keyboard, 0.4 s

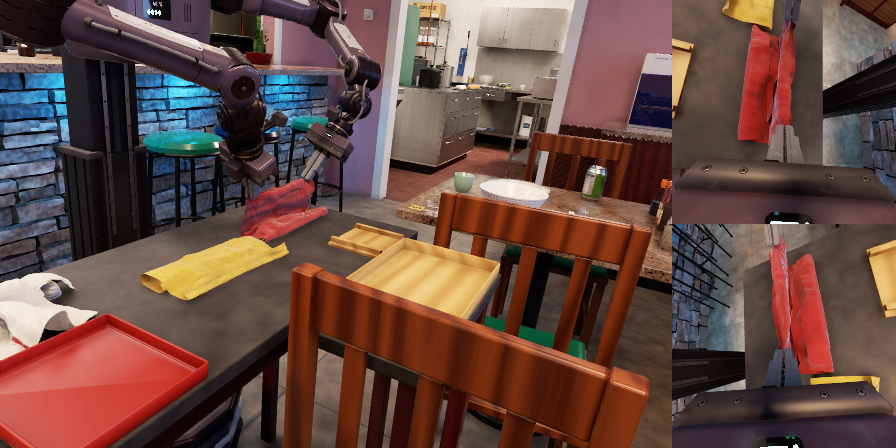R -152 284 982, 3 82 57, 81 31 -49, 2. L -47 284 1163, -49 82 -29, -82 -31 49, 2. Base. Camera 379, 3 33 94, 100 -8 0

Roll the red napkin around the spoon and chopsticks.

R> d21 f3 s13 i2 q1 j4 L> d21 f3 s12 i3 j3
